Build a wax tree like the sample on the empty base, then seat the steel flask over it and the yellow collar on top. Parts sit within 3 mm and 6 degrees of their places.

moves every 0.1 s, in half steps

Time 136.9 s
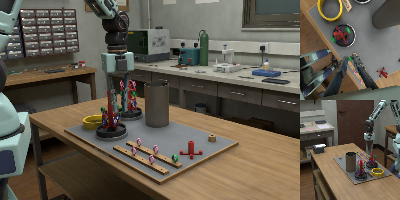C515 R471568498500600500588500548022e432444441

R470488558500458500500
R476496551500474500500
R484506533502488501500
R493514515
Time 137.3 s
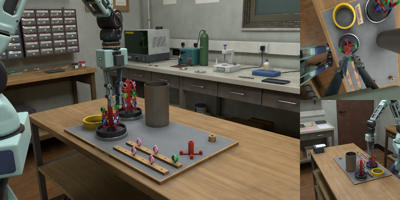C515 R466567508500600500574500567022e433446445

R499512504
hold
R500500500500500500500
hold
hold
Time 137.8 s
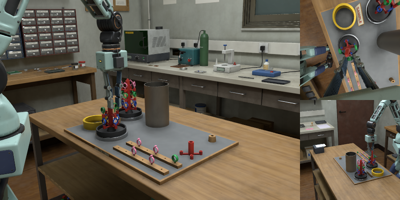C515 R466568509500600500574500567022e434446446

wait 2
R500504500
R500510500
R500514500
R500512500
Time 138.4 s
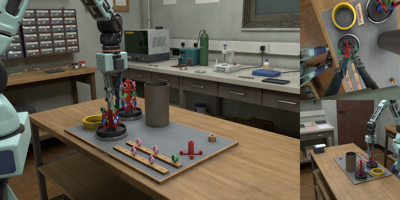C515 R466570509500600500574500567022e435447446

R498510499
R500508500
R500506500
hold
